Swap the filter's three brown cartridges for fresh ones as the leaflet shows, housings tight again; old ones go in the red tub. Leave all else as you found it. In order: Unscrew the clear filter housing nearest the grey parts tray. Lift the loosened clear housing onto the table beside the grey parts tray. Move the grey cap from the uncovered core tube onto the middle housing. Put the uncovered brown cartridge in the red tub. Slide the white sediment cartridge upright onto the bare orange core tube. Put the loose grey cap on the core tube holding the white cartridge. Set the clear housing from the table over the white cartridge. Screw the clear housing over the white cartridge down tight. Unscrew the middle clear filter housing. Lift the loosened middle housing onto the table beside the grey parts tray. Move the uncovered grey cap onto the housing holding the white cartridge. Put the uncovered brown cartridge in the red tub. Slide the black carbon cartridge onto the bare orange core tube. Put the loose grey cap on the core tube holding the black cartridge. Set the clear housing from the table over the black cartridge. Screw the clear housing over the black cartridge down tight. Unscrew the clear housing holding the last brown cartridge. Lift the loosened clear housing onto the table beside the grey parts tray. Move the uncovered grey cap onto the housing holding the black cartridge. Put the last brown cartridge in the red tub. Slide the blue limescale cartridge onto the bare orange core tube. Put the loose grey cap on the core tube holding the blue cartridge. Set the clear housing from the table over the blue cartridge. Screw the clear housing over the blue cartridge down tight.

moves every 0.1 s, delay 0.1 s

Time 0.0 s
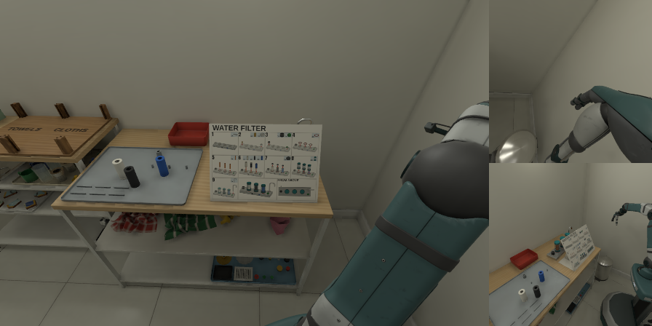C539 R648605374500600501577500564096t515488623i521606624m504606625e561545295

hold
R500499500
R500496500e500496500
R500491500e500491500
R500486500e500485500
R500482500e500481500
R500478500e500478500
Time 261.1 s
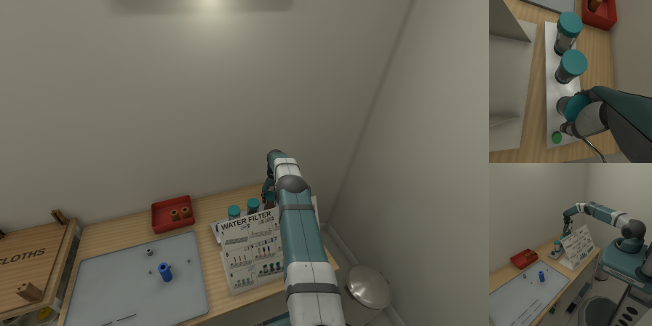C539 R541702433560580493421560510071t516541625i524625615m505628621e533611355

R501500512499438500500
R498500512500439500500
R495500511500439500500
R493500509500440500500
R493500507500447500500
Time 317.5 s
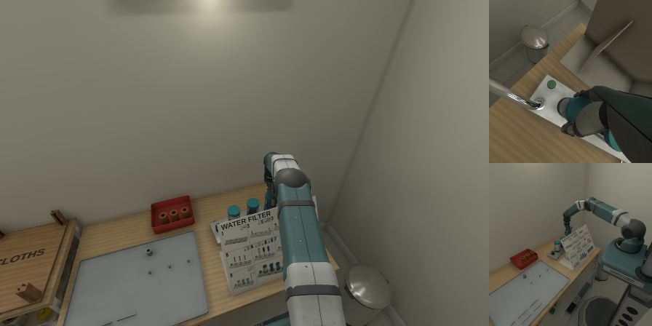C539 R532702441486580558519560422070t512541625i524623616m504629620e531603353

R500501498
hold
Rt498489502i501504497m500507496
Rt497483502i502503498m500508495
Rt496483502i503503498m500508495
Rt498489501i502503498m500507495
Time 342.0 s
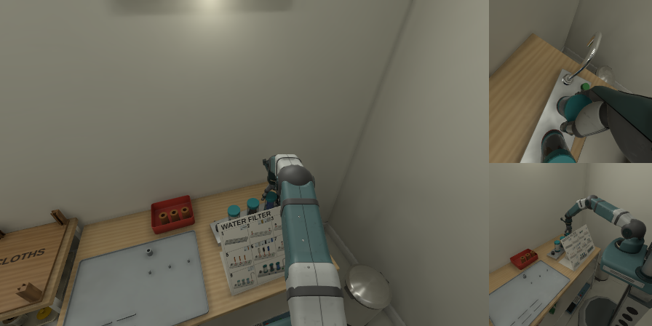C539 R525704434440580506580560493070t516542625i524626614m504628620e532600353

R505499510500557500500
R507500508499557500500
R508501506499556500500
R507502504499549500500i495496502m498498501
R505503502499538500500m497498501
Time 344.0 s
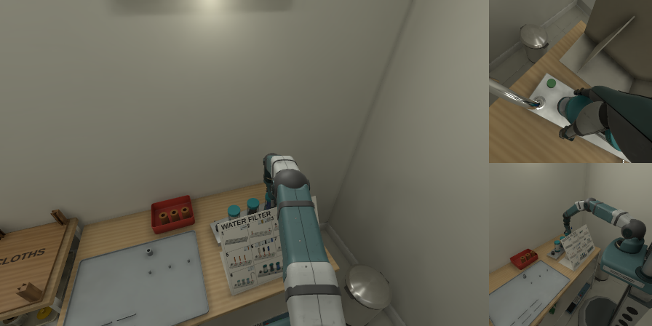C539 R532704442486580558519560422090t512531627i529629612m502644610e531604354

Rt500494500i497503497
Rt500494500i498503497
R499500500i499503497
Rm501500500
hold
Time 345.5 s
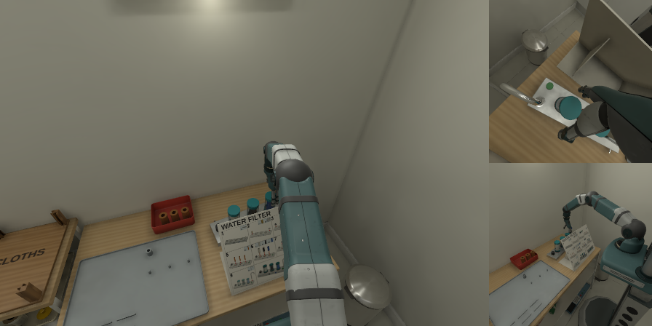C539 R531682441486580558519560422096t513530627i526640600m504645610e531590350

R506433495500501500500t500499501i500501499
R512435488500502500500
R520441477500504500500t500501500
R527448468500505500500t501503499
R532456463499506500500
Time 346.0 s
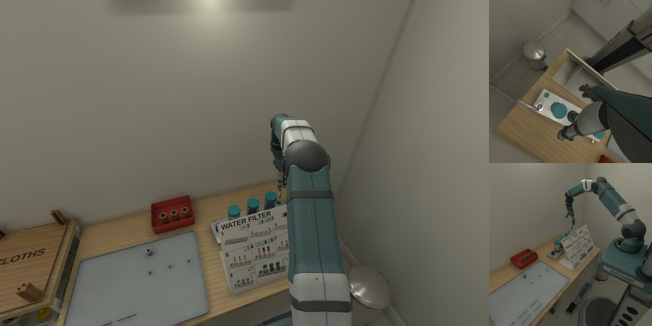C539 R539650433489579560515561422096t513530627i526641599m504645610e534569337

R533463463499506500500t500501500
R527474471499505500500t499499500
R518483480500504500500
R508493490t500499500
R503498497t500499500
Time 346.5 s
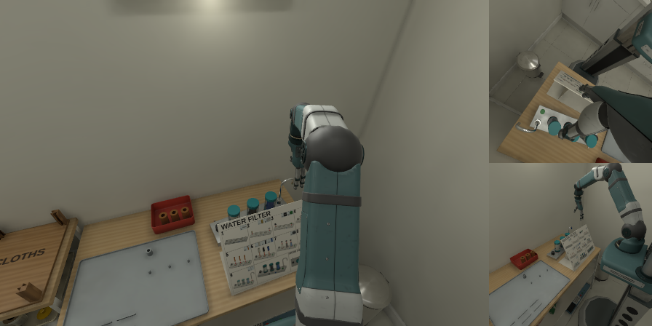C539 R550637420493579560509561421096t513531627i526641599m504645610e538556325

hold
Rt500499500
hold
hold
hold
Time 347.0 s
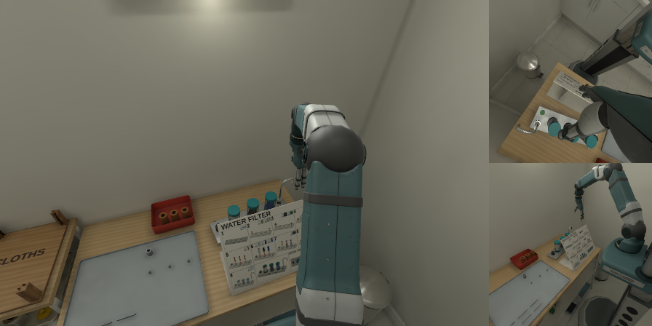C539 R551637420493580560509561421096t513530627i526641599m504645610e538556325

hold
hold
hold
hold
hold
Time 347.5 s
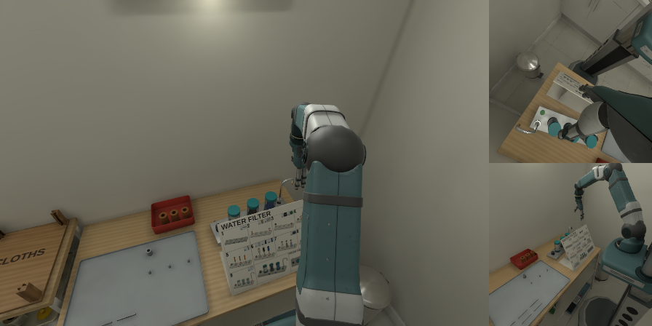C539 R551638420493580560509560421096t513530627i526641599m504645610e538556325

done
